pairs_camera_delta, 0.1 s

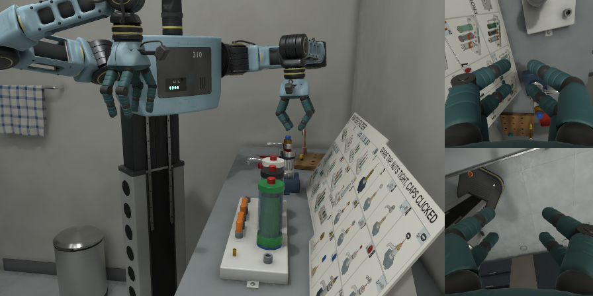R -187 -82 802, 0 97 25, -39 23 -89, 56, tips 19 -36 131, 19 36 131, -19 36 131, -19 -36 131. L 212 -67 1126, 6 97 23, -93 -3 37, 19, tips 18 18 131, 19 -17 131, -19 -18 131, -19 18 131. Base. Camera 464, 0 -97 -24

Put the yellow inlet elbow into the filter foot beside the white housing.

R: position x=+1 y=-2 z=+3 rotation rx=-0.1 ry=+0.0 rz=+0.1 grip=+1 thumb thumb_x=+0 thumb_y=+0 thumb_z=+0 index index_x=+0 index_y=+1 index_z=+0 middle middle_x=+0 middle_y=+0 middle_z=+0 ring ring_x=+0 ring_y=-1 ring_z=+0 | L: position x=+1 y=-1 z=+3 rotation rx=-0.2 ry=+0.0 rz=+0.1 grip=+1 thumb thumb_x=+1 thumb_y=+0 thumb_z=+0 index index_x=+0 index_y=+0 index_z=+0 middle middle_x=+0 middle_y=+1 middle_z=+0 ring ring_x=+0 ring_y=+0 ring_z=+0 | base forward=-10 left=+15 turn_left=+5.4
